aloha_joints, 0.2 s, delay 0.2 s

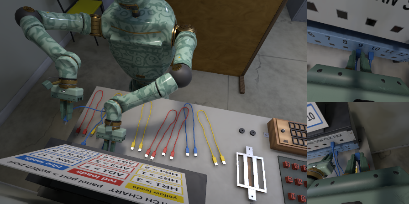R joints 141 35 -120 109 90 -70 -78, 631 -163 187, 70 0 -72, -1 -100 -2, 14. L joints 114 8 -115 79 69 -69 -70, 711 18 62, 76 -1 -64, -1 -100 0, 14. Torso joints 213. Base. Camera 904 271 805, -55 -14 -82, -22 97 -2
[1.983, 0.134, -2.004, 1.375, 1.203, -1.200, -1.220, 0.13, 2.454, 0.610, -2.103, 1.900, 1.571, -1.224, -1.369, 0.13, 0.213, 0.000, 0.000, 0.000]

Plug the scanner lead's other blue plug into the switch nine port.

[1.965, 0.118, -2.000, 1.308, 1.196, -1.165, -1.269, 0.00, 2.448, 0.608, -2.102, 1.890, 1.571, -1.220, -1.377, 0.00, 0.213, -0.001, 0.000, 0.001]
